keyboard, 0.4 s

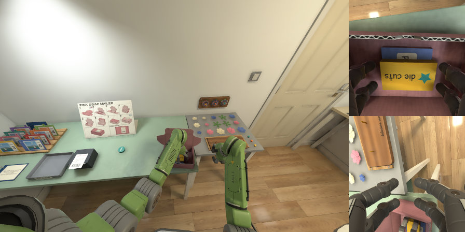R 259 650 386, 3 91 40, -6 41 -91, 23, tips 18 -20 147, 18 19 146, -18 19 146, -18 -20 146. L 26 768 437, 0 100 7, -100 0 6, 99, tips 19 58 147, 18 -57 147, -18 -57 147, -18 57 147. Base. Camera 799, 0 66 76, 100 0 0

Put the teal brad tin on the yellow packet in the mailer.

L> a3 r32 s3
